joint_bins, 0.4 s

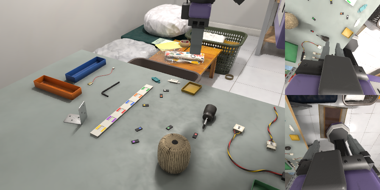R joints 140 3 63 88 116 91 -141, 419 60 223, 0 0 -100, 0 -100 0, 94. L joints 156 -13 -53 113 51 -76 -34, 359 476 200, 0 0 -100, 14 -99 0, 22. Torso joints 638. Camera 250 1107 468, 33 -76 -56, -92 -39 -1

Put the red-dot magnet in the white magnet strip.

128 129 128 129 128 128 128 255 79 176 107 111 155 160 196 54 128
